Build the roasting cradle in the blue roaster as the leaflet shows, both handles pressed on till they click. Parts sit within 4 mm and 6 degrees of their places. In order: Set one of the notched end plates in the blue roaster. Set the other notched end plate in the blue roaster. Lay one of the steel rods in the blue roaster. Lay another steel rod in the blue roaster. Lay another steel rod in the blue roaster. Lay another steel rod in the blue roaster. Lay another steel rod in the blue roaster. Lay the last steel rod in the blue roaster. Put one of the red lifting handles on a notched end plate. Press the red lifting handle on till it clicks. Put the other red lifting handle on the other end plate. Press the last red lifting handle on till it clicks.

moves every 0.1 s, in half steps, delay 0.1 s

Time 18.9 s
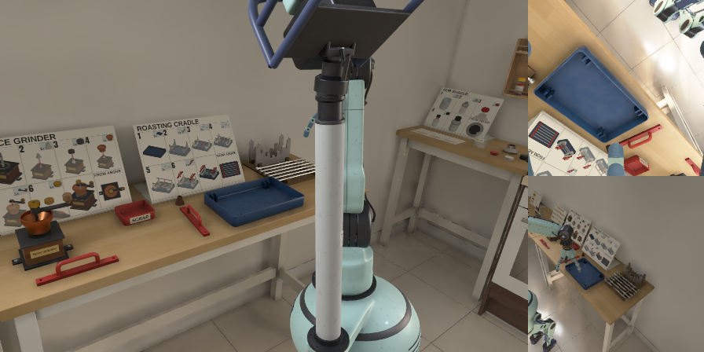C523 R563593565500600499446499416142t500418647i571541647m429541647e550526479

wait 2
B500497500
B500494500
B500491500
B501488500
B501485500
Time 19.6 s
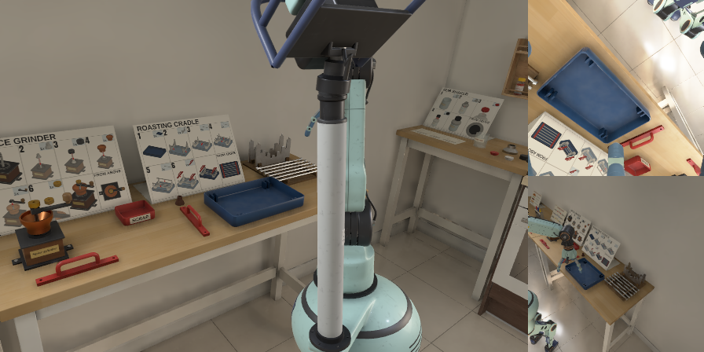C523 R564593567500600499446499416142t500418647i571541647m429541647e552526481

B501482500
B500479500
B500477500
B501475500
B501473500
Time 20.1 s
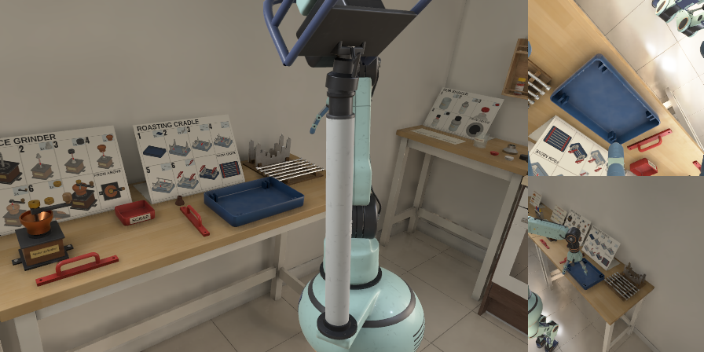C523 R570593577500600499446499416142t500418647i571541647m429541647e557526490

B501470500
B501469500
B502467500
B502466500
B501464500
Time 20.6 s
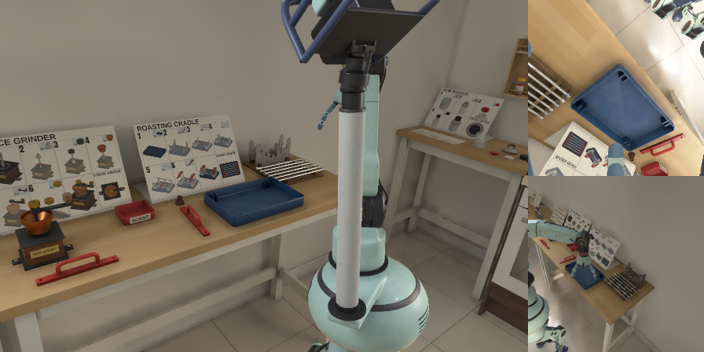C523 R579593592500600499446499416142t500418647i571541647m429541647e565526504

B501463500
B501463501
B501462501
B501460500
B502460500
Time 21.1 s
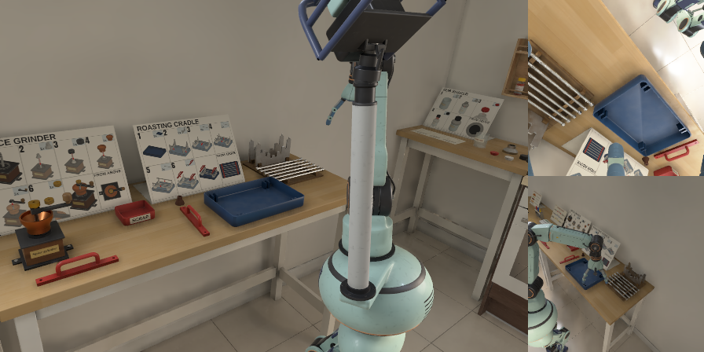C523 R589593609500600499446499416142t500418647i571541647m429541647e576526522

B502461500
B501462500
B501462500
B501462500
B501463500
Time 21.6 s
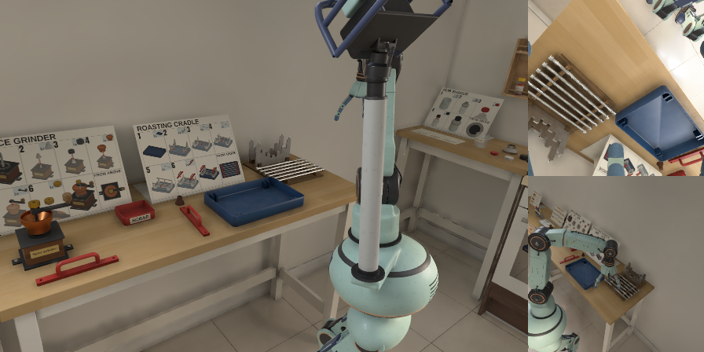C523 R600593627500600499446499416142t500418647i571541647m429541647e587526540

B501465500
B502466500
B502467500
B501468500
B501471500
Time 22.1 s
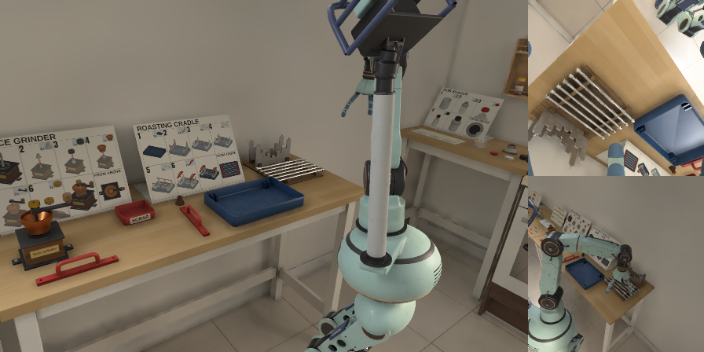C523 R610593644500600499446499416142t500418647i571541647m429541647e597526557

B501473500
B501475500
B500478500
B500481500
B501483500
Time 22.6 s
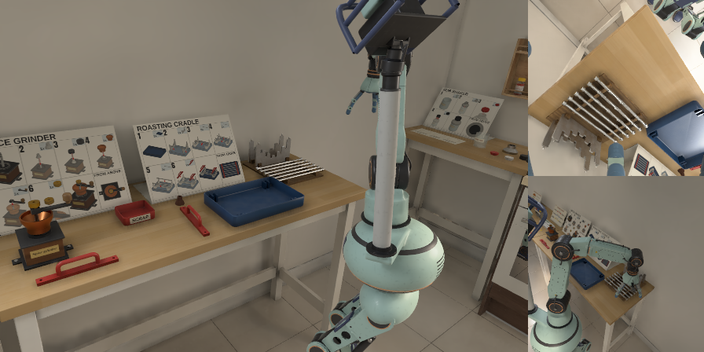C523 R617593656500600499446499416142t500418647i571541647m429541647e604526569

B501486500
B500489500
B500492500
B500494500
hold
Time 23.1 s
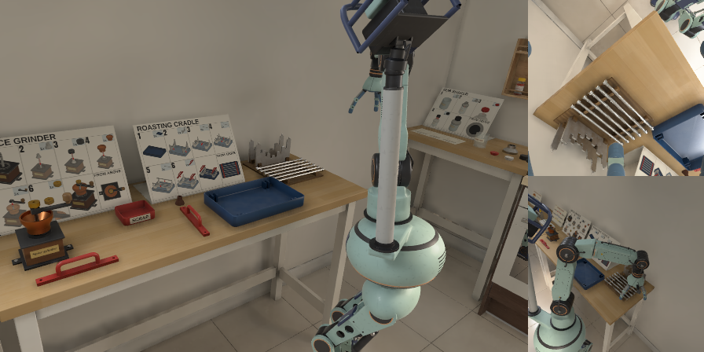C523 R620593661500600499446499416142t500418647i571541647m429541647e608526576

hold
hold
hold
hold
R489504506500510500500t500503500i497498500m503498500
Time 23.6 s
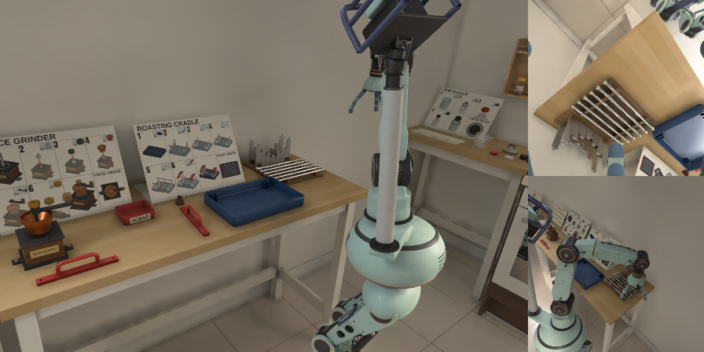C523 R621593662500600499446499416142t500418647i571541647m429541647e608526576

R474506508500520500500t500512500i490494500m510494500
R466508511500524500500i490494500m510494500
R464508512500528500500t500510499i491495499m509495499
R461510513500530500500t500507499i491495499m509495499
R459510512499530502500t500506500i490495500m510495500
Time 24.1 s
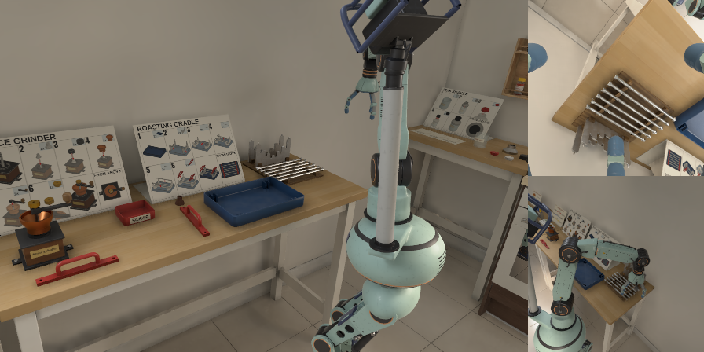C523 R613595664500600499430500429120t500431646i559534647m441534647e608526578

R459510512501530503500t500506500i489494500m511494500
R461510513502530501500t500506500i489494500m511494500
R461510513500528500500t500507500i490494500m510494500
R459512514499528502500t500508500i490494500m510494500
R459512514501530503500t500508500i490494500m510494500
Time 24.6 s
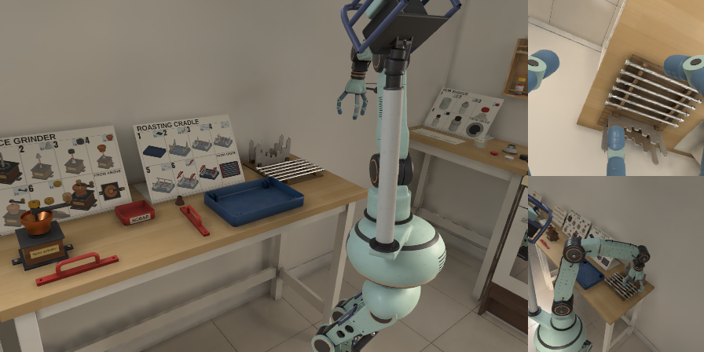C523 R602598668500600499413500451091t500441646i544525647m456525647e607527581

R459512512502530501500t500509500i490494500m510494500
R459512512500530500500t500509500i490494500m510494500
R459512514500530500500t500511500i490494500m510494500
R458514516499530502500t500512500i490494500m510494500
R459514514499528502500t500512500i490494500m510494500
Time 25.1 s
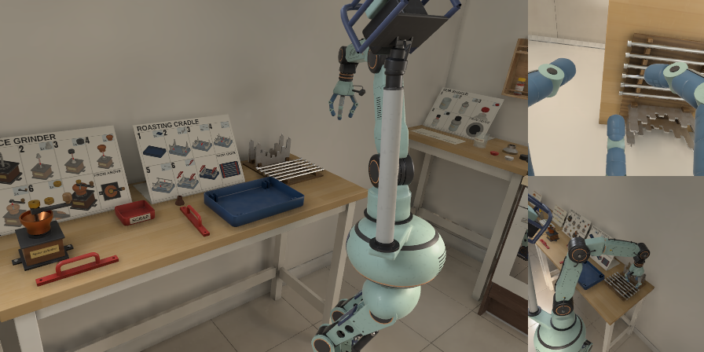C523 R590601671500600499402500478059t500456646i529517647m471517647e604529586

R459514514502528501500t500512500i490494500m510494500
R457514513502530501500t500512500i495497500m505497500
R454514514499530502500t500512500i495497500m505497500
R456516515499528502500t500511500
R456518515500528500500t500508497i486492494m514492494
